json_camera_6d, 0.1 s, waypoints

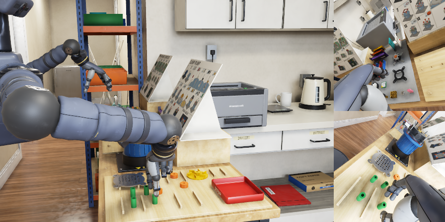R -33 213 910, 0 98 21, -18 -20 96, 30, tips 15 24 124, 24 69 125, 6 70 125, -10 40 65, -21 40 59. L -319 -99 1527, 1 98 20, -85 12 -52, 96, tips 15 12 123, 21 -106 124, 4 -106 125, -13 -107 122, -28 -104 102. Base. Camera 446, -1 -98 -20
{"right": {"position": [-0.033, 0.213, 0.910], "rotation": [-0.983, 0.042, -0.178, -0.182, -0.203, 0.962], "gripper": 0.030, "thumb": [0.015, 0.024, 0.124], "index": [0.024, 0.069, 0.125], "middle": [0.006, 0.070, 0.125], "ring": [-0.010, 0.040, 0.065], "little": [-0.021, 0.040, 0.059]}, "left": {"position": [-0.319, -0.099, 1.527], "rotation": [0.531, 0.164, -0.831, -0.847, 0.116, -0.519], "gripper": 0.096, "thumb": [0.015, 0.012, 0.123], "index": [0.021, -0.106, 0.124], "middle": [0.004, -0.106, 0.125], "ring": [-0.013, -0.107, 0.122], "little": [-0.028, -0.104, 0.102]}, "base": [0.000, 0.000, 0.000]}

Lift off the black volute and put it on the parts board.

{"right": {"position": [-0.033, 0.205, 0.909], "rotation": [-0.983, 0.041, -0.179, -0.183, -0.202, 0.962], "gripper": 0.031, "thumb": [0.015, 0.024, 0.124], "index": [0.023, 0.070, 0.125], "middle": [0.006, 0.070, 0.125], "ring": [-0.010, 0.040, 0.067], "little": [-0.020, 0.040, 0.059]}, "left": {"position": [-0.318, -0.098, 1.526], "rotation": [0.531, 0.164, -0.831, -0.847, 0.116, -0.519], "gripper": 0.096, "thumb": [0.015, 0.012, 0.123], "index": [0.021, -0.106, 0.124], "middle": [0.004, -0.106, 0.125], "ring": [-0.013, -0.107, 0.122], "little": [-0.028, -0.104, 0.102]}, "base": [0.000, 0.000, -0.001]}
